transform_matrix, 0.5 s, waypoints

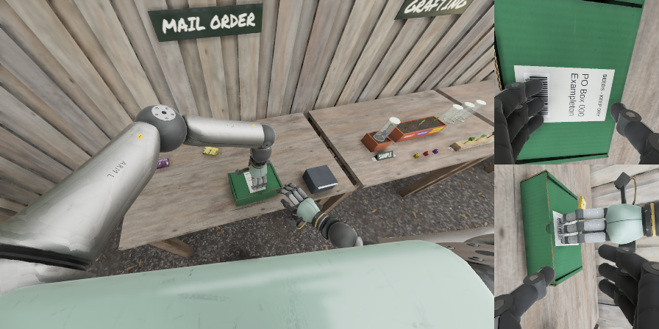R 383 -186 163, 78 51 -37, 39 7 92, 50, tips 0 -34 145, 23 33 146, 0 33 146, -23 33 147. L 524 -88 100, 16 4 -99, 97 19 16, 75, tips 0 48 145, 23 -46 147, 0 -45 147, -23 -46 146. Base. Head -6 55. Camera 124 -10 776, 57 -6 -82, -10 -99 0
right matrix: -0.494 0.387 0.778 0.383 0.858 0.073 0.509 -0.186 0.140 0.919 -0.368 0.163; gripper: 0.050; thumb: 0.000 -0.034 0.145; index: 0.023 0.033 0.146; middle: 0.000 0.033 0.146; ring: -0.023 0.033 0.147
left matrix: -0.193 0.968 0.159 0.524 0.981 0.190 0.035 -0.088 0.004 0.163 -0.987 0.100; gripper: 0.075; thumb: 0.000 0.048 0.145; index: 0.023 -0.046 0.147; middle: 0.000 -0.045 0.147; ring: -0.023 -0.046 0.146
base: 0.000 0.000 0.000
head: -0.104 0.957

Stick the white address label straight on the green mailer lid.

right matrix: -0.507 0.385 0.771 0.384 0.850 0.074 0.522 -0.186 0.144 0.920 -0.364 0.162
left matrix: -0.204 0.962 0.179 0.521 0.979 0.200 0.041 -0.070 0.004 0.183 -0.983 0.135; gripper: 0.076; thumb: 0.000 0.049 0.145; middle: 0.000 -0.047 0.147; ring: -0.023 -0.047 0.147
